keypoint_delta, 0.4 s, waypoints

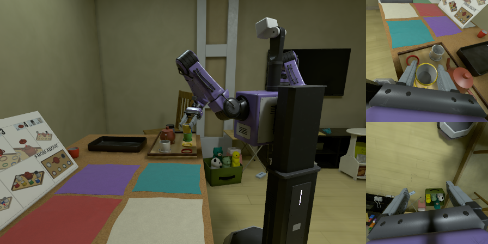R 758 152 1603, 0 100 0, -94 0 -35, 94. L 16 271 1116, -46 58 -67, -83 -1 56, 51. Base. Camera 410, 0 22 98, 100 1 0

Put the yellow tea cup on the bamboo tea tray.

R500500500 L501547494504503498496502504 B500500500
